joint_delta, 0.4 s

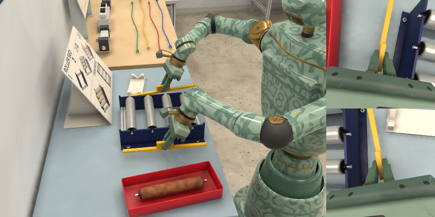R joints 58 77 -52 126 -147 88 27, 486 -363 54, 47 -3 -88, -7 -100 0, 12. L joints 97 12 -95 85 -144 82 42, 613 -11 52, 49 -13 -86, -24 -97 0, 12. Torso joints 265. Camera 936 873 879, -28 -77 -58, -94 35 -2

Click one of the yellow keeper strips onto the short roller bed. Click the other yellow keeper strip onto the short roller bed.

R644397494474429735470488 L572455525477549563469488
